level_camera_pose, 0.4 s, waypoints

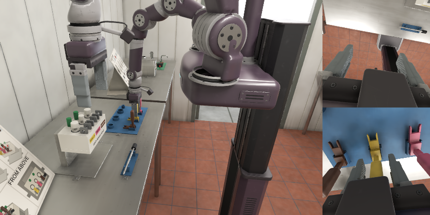R -132 560 1092, 1 100 -1, 12 0 99, 51. L -157 196 480, 0 100 1, 12 -1 99, 94. Base. Camera 624, 1 44 90, 100 -2 0
R467640523501600499512500599051 L461549370500600501512499599094 B500500500

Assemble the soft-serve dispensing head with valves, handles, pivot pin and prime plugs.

R467640523501600500512500599011
